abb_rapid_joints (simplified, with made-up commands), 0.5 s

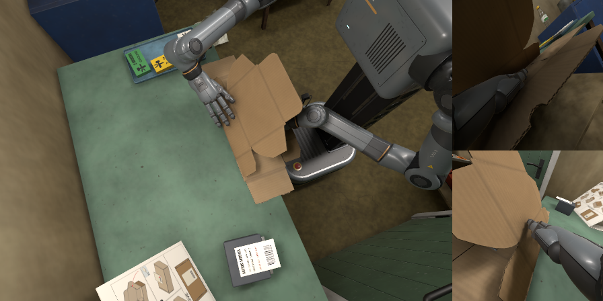R joints 31 36 -27 89 89 -94 -50, 489 -135 824, -34 2 -94, -5 100 4, 29, tips 59 103 74, 33 144 95, 6 153 101, -22 144 97. L joints -9 31 -61 112 -47 -39 67, 383 -19 754, 36 -17 -92, -83 39 -39, 27, tips 58 -103 74, 33 -142 98, 6 -152 102, -22 -143 99. Torso joints 644. Base. Camera 622 295 1657, -10 -28 -96, -93 36 -1
T_ROB_R: MoveAbsJ [30.6,35.6,-27.2,89.4,88.9,-94.1,-49.5], v10, fine, tool0;
T_ROB_R: g_MoveTo 29.0;
T_ROB_R: Set_thumb [58.6,102.9,73.9];
T_ROB_R: Set_index [33.5,143.7,95.1];
T_ROB_R: Set_middle [5.6,153.0,101.1];
T_ROB_R: Set_ring [-21.8,143.9,97.4];
T_ROB_L: MoveAbsJ [-8.9,30.7,-60.8,111.8,-46.9,-39.5,66.6], v10, fine, tool0;
T_ROB_L: g_MoveTo 27.2;
T_ROB_L: Set_thumb [57.5,-103.2,74.0];
T_ROB_L: Set_index [33.2,-141.7,98.1];
T_ROB_L: Set_middle [5.6,-152.1,102.5];
T_ROB_L: Set_ring [-21.7,-142.7,98.6];
Set_torso [644.5];
Set_base [0.0,0.0,0.0];

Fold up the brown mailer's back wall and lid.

T_ROB_R: MoveAbsJ [36.2,31.5,-23.8,75.8,91.1,-90.9,-62.6], v150, fine, tool0;
T_ROB_R: g_MoveTo 28.0;
T_ROB_R: Set_thumb [58.0,102.8,73.8];
T_ROB_R: Set_index [33.2,142.9,96.9];
T_ROB_R: Set_ring [-21.7,144.0,97.3];
T_ROB_L: MoveAbsJ [-8.4,30.5,-61.2,111.5,-44.3,-41.0,65.4], v20, fine, tool0;
T_ROB_L: g_MoveTo 26.8;
T_ROB_L: Set_index [33.2,-144.1,92.5];
T_ROB_L: Set_middle [5.6,-148.1,106.4];
T_ROB_L: Set_ring [-21.7,-139.7,101.6];
